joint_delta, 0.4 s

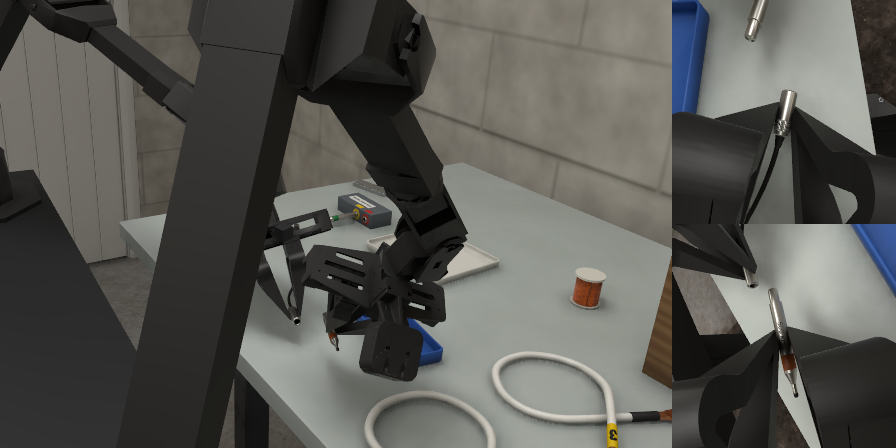R joints 33 22 107 48 49 115, 370 -136 861, -14 58 -80, 88 -31 -37, 8. L joints 54 39 80 28 33 105, 365 -46 840, 8 -55 -83, -93 25 -25, 10. Camera 15 -708 1264, 48 79 -39, 86 -50 5

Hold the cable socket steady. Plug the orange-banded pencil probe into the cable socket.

R516506512534493515492 L508486526465440538490
